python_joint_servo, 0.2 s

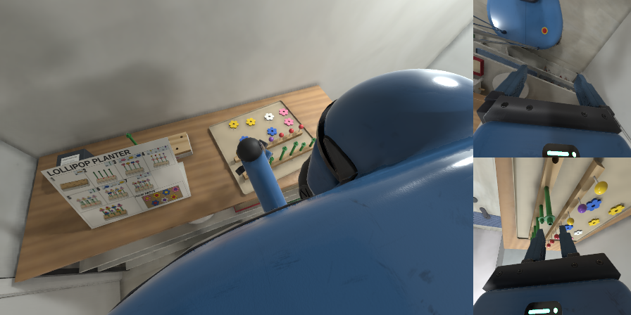R joints 6 -16 138 -30 -104 52, 344 -352 167, 18 -50 -84, 94 34 0, 30. L joints 0 -52 143 0 -92 0, 138 215 74, 0 0 -100, 0 100 0, 94. Torso joints 715. Base. Camera 85 -38 824, 41 -29 -87, -58 -82 0
right.servo_j([0.108, -0.282, 2.407, -0.517, -1.816, 0.903])
right.gripper.move(0.030)
left.servo_j([-0.006, -0.900, 2.501, 0.001, -1.602, 0.004])
left.gripper.move(0.094)
torso.move(0.715)
base.move(0.000, 0.000, 0.000)

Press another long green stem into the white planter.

right.servo_j([0.102, -0.300, 2.375, -0.513, -1.775, 0.933])
